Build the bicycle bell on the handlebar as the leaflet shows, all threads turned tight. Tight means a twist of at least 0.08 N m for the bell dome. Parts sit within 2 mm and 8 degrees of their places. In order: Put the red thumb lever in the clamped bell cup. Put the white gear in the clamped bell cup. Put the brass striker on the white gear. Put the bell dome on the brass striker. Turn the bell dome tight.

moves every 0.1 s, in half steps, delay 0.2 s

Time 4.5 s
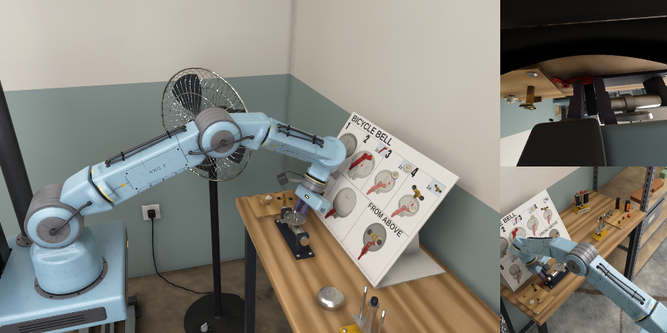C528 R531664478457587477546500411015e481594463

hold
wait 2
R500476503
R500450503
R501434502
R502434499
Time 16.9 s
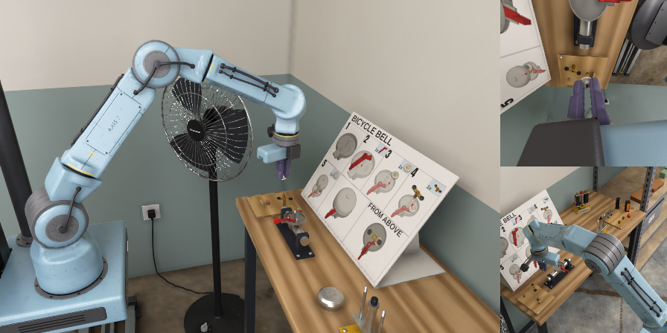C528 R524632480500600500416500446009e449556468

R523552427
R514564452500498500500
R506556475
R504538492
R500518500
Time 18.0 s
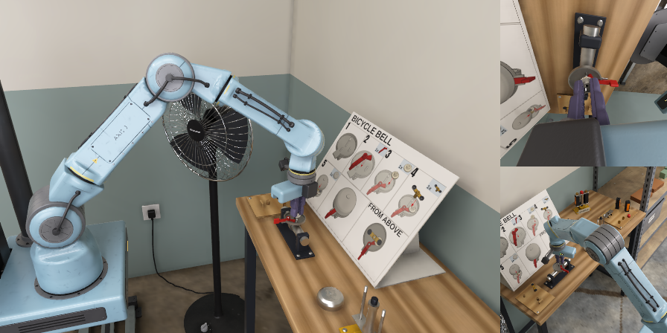C528 R531646458499600500418500443009e458560459

R500506500
R500508500
R500508500
hold
hold
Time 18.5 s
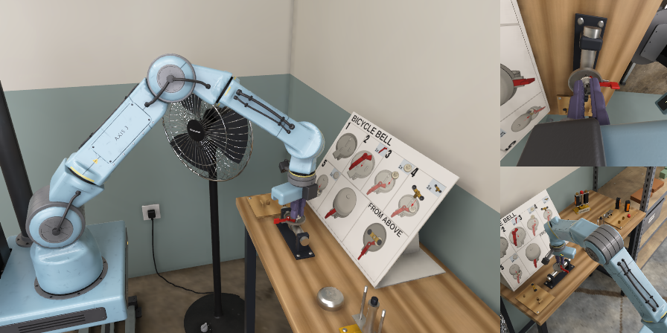C528 R532647458499600500418500443009e459561459

hold
R500504497
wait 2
R500504500
hold
R500502500
hold
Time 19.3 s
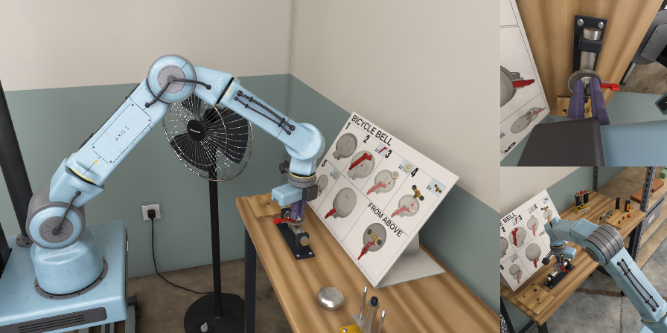C528 R532648457499600500418500443009e459561459

hold
R500504500
R500508500
R500510500
R500508500
hold
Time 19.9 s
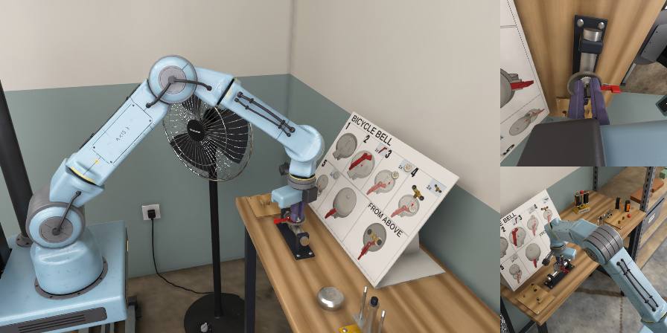C528 R532650457499600500418500443009e459561459

hold
R500502500498500501510
hold
hold
hold
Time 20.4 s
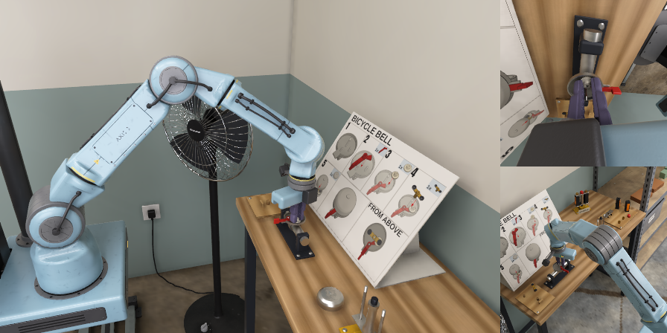C528 R532650457499600500418499443015e460562459

R501502502
R502502503
R502490503
R501468502
R500452510500492497500
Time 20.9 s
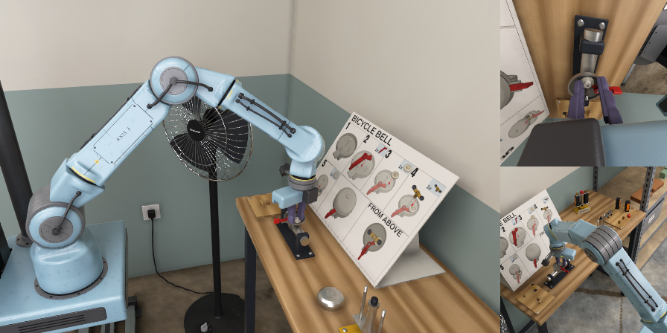C528 R532650458499600499418499443019e460562459

R496454531502480499500
R494474558500466500500
R491498580500452500500
R486516591500444500500
R486526594500442500500
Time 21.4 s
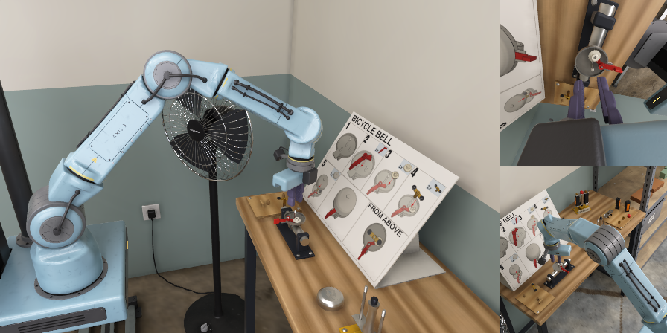C528 R531641467500600500430500428019e456559460

R486530591500442500500
R488532587500446500500
R490532576501454502500
R492530559501464502500
R495518536502476499500
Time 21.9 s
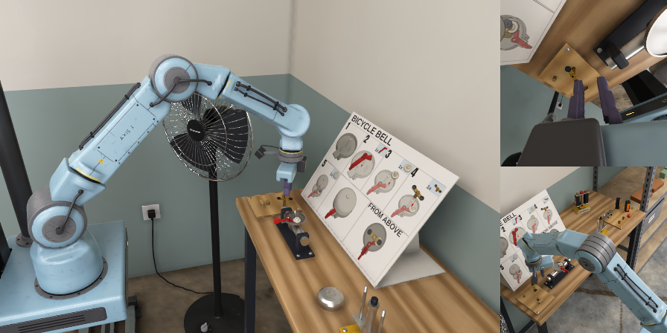C528 R528648491500600499476499403019e457563468

R497508515
hold
R500500500500500500500
hold
R500508500
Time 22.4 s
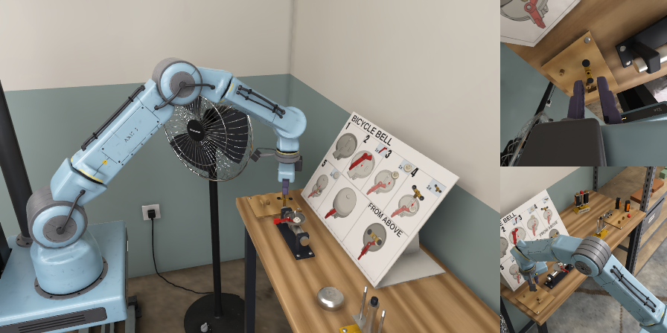C528 R527652498500600500490500400019e458566471

R502526499500496500500
R502538499
R499534498
R499520498
R499510496
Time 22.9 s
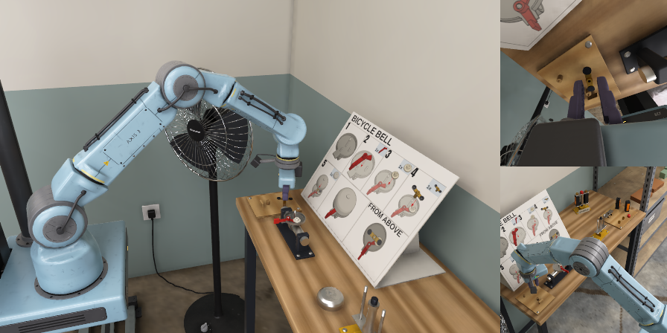C528 R527658498500600500492500400019e460568472

hold
hold
R500498500500500500488
hold
hold
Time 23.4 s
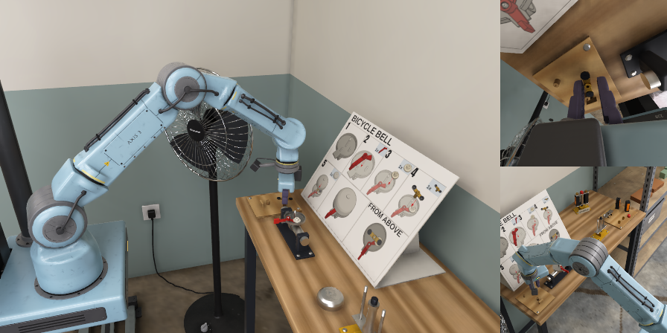C528 R527660497500600500492500400019e461568472

hold
hold
hold
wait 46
R500484500
R502468499500502500500
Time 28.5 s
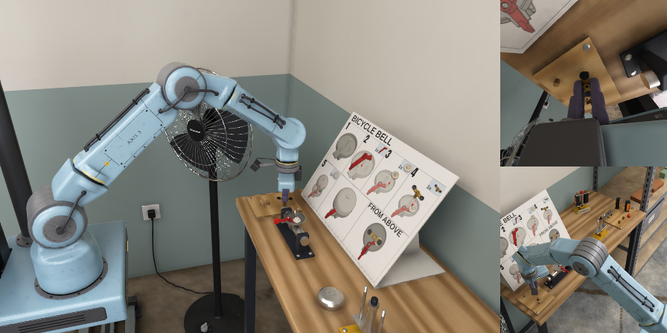C528 R527659497500600500492500400009e461568472

R502454486500512500500
R504454469500528500500
R507458447500552500500
R508466428500570500500
R509470420500578500500
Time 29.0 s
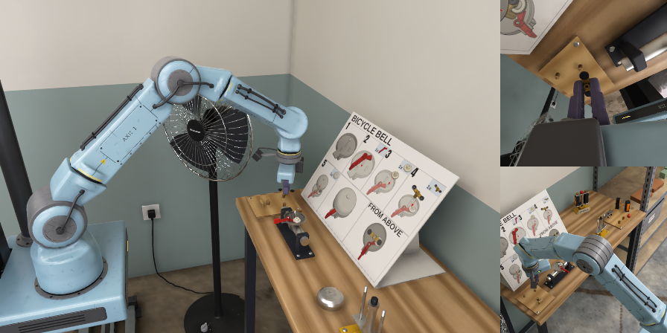C528 R527649493500600500477500403009e458565470

R509470420500578500500
R511470422500578500500
R509472423500576500500
R508478431500568500500
R506486442498556501500
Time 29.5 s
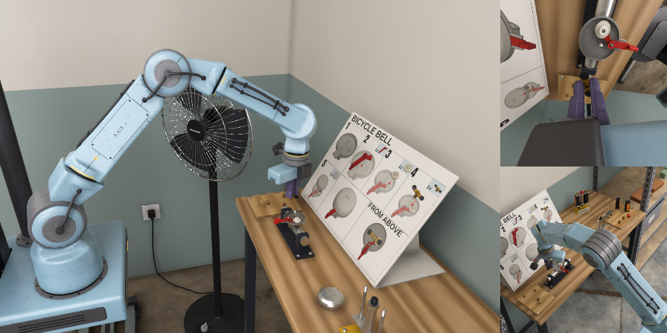C528 R530641471500600500418500443009e455559465

R504504469500530503500
R502518489500510500500
R502516499
R500506500500500500500
hold
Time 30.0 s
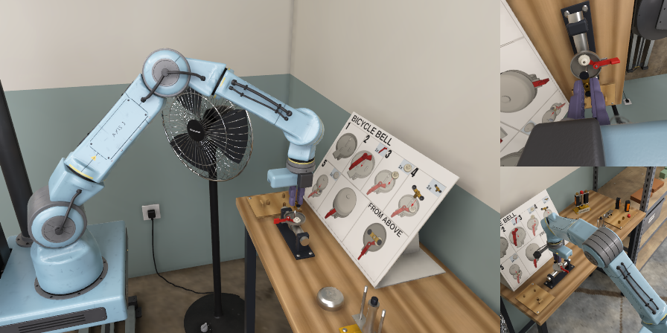C528 R531641461500600500403500474009e456559463

R500500500
hold
R500502500
R499504498
R499506498502498499500
R500508500
R500508500
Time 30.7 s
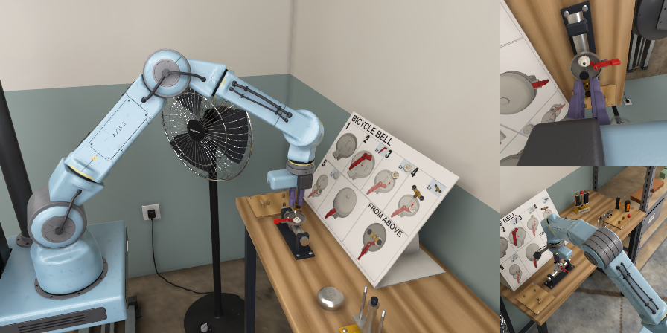C528 R531642461499600500404500474009e456560463

R500508500
hold
hold
hold
R500514500
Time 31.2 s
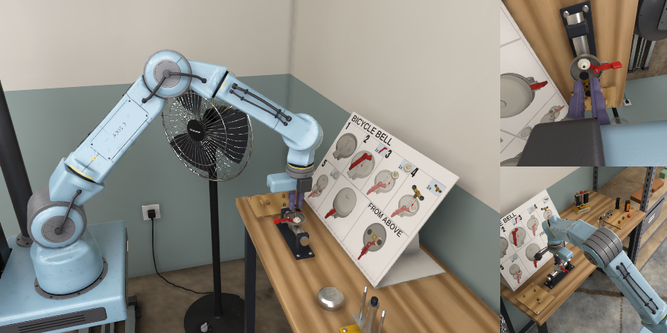C528 R531644461500600501404500473009e456560463

R500528500
R500530500
R500532500
R498512501
hold
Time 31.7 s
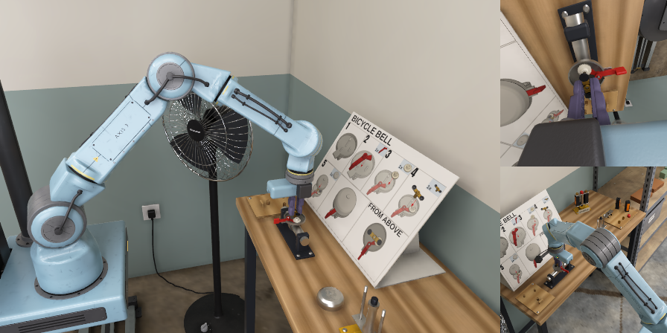C528 R531649461500600501404500473009e458561463

hold
R500500500501500502509
hold
hold
R498500501
R500500500
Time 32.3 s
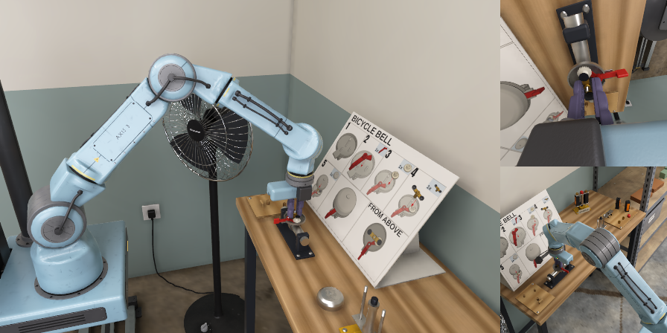C528 R531649461499600502404500473017e458562463

R503500500
R503486500
R503462500
R503454488499486498540
R506470465499458498540
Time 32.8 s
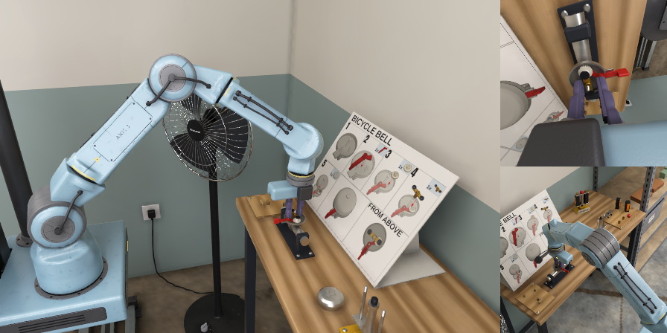C528 R531648461499600502404500473018e458562463

R508492444498434501540
R509514433498420501539
R511526429500414500500
R510528427500412500500
R510528427500410500500
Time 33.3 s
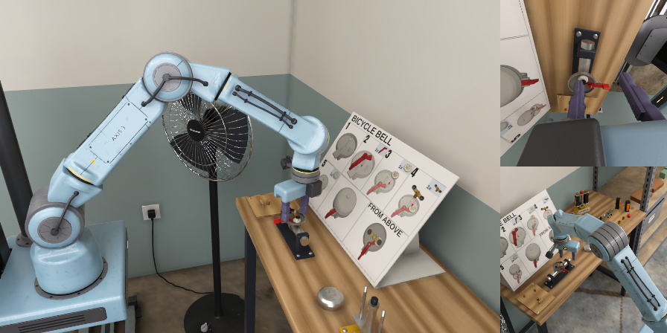C528 R533643450499600500424499435055e459559454

R511530429500410500500
R511530429500412500500
R511528429500412500500
R511528429502412499500
R511528429503412500500
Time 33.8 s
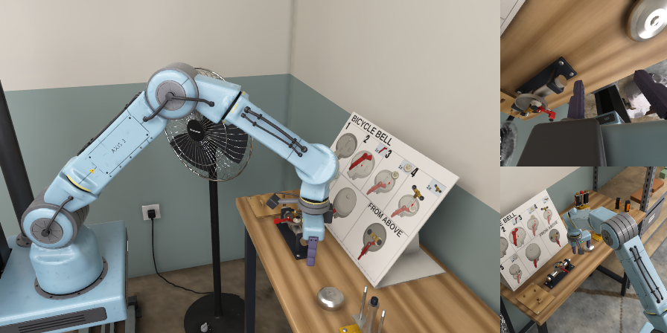C528 R536651431500600499498499400067e464562437

R510524437502424499500
R507520450500438500500
R504512469500460500500
hold
R500500497
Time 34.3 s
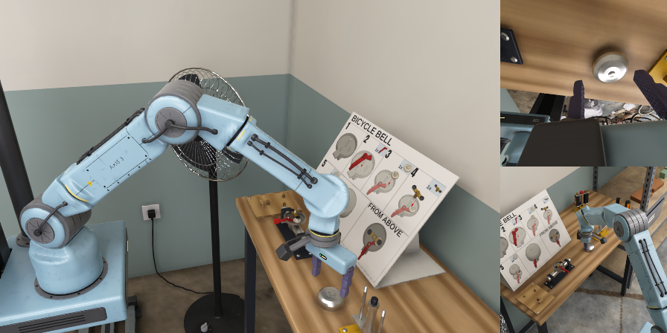C528 R538658413500600500566500425067e468567421

hold
hold
R499520498
R500538497499500498500
R502538496
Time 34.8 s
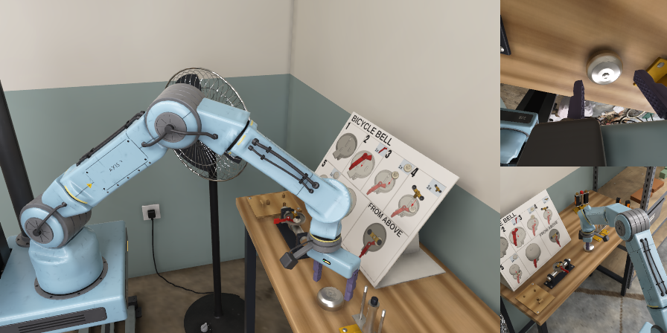C528 R538658411500600500571500430067e468568419

R500528497
R500516497
R503504498
hold
hold
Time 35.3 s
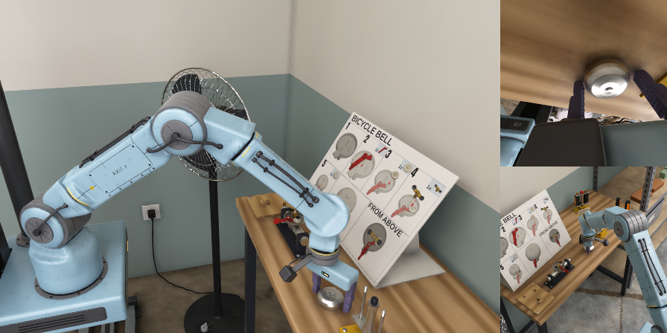C528 R538666411500600500571499430067e470571418

R500500500500500500484
hold
hold
hold
hold
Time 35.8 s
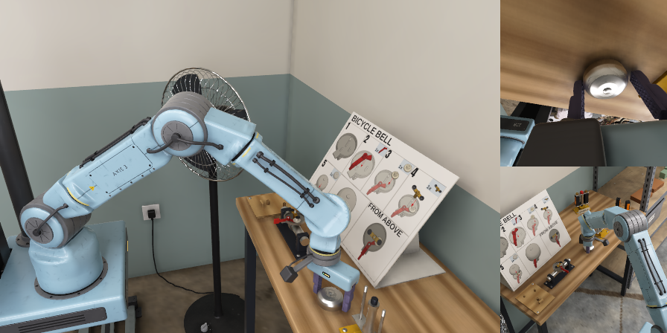C528 R539666410500600500571499430057e470571418

hold
R500500500500500500490
hold
hold
hold
hold
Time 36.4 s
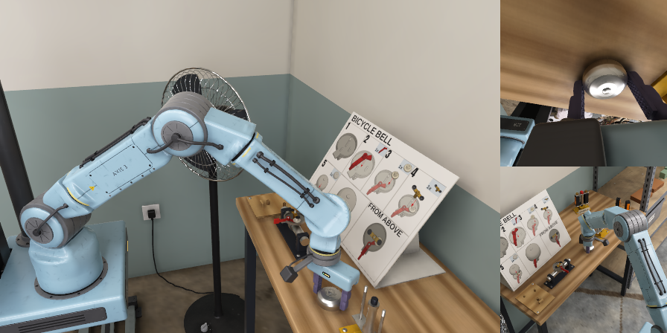C528 R539666410500600500571499430057e470571418

R498474504500494500500
R497448512500484500500
R491442534500456500500
R484454555500428500500
R481458565500414500500
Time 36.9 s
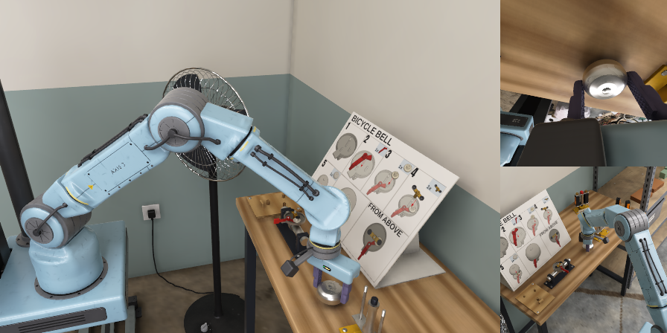C528 R538661412501600500575499434056e468569419

R481460565500412500500
R482466566501410502500
R482468569501410502500
R482470566500412500500
R482472566500414500500
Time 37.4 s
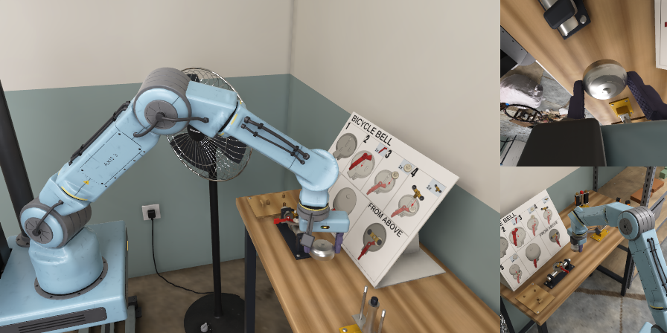C528 R534649428500600500600500506056e462561421

R482474566500412500500
R483478563500414500500
R482480562501418502500
R487488552501430502500
R493506533500456500500
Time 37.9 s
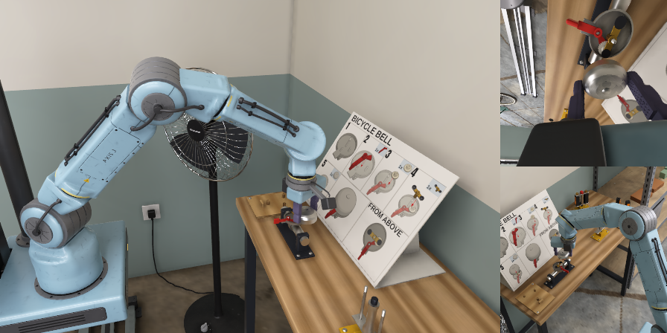C528 R529642446501600499563500578056e458557423

R497522512500484500500
R500518500
hold
hold
R500500500
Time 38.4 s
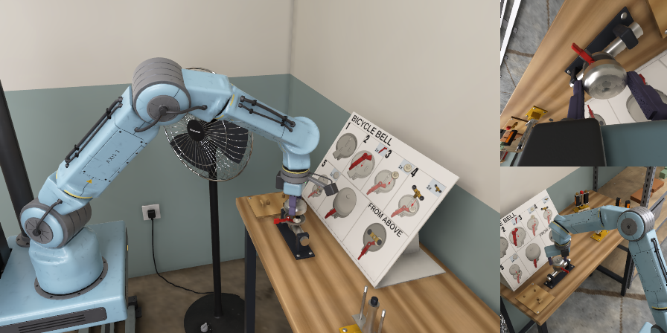C528 R527643454500600500532500595056e459558424

R500502500
R500514500502500499500
R500526500
R502526499
R500518500500508500500
R489510506500544500500
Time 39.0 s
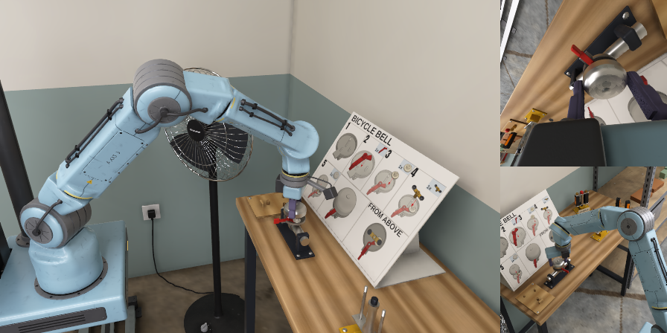C528 R527646454501600500533499595056e460559424

R484504512500582500500
R482504519500602500500
R484504522500604500500
R490504523500604500500
R494504525500606500500
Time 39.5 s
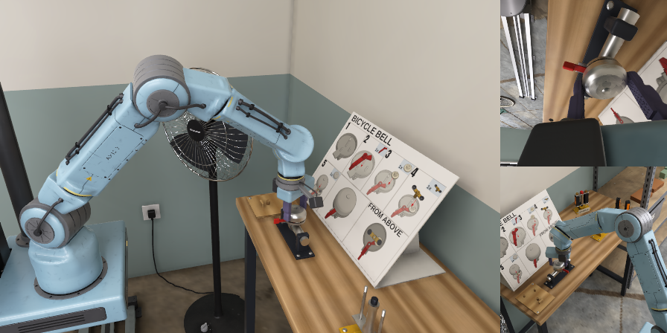C528 R524648456501600500575499566056e459557429

R499504526500606500500
R503504528500610500500
R509504526500608500500
R515504523500612500500
R520504520500610500500
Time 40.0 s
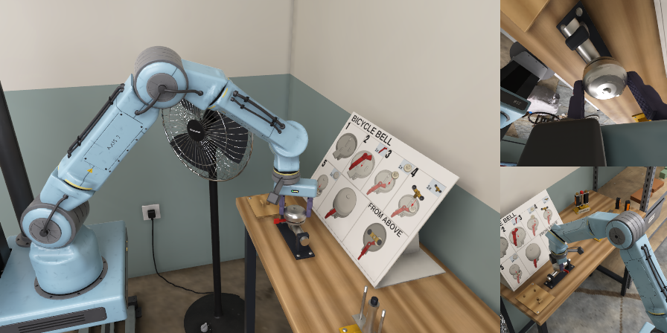C528 R523648462501600499597499474056e457555440

R524504515500610500500
R526504511500608500500
R528504504500610500500
R527504499500608500500
R528504494499610498500
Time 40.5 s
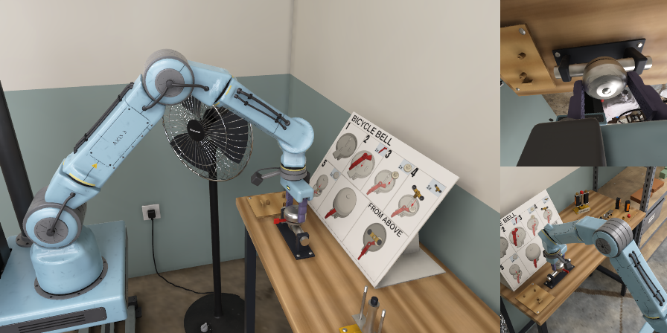C528 R528648467500600500526500403056e458558452

R526504488500612500500
R522504483500610500500
R519504478498612501500
R513504475498612501500
R509504473498610501500
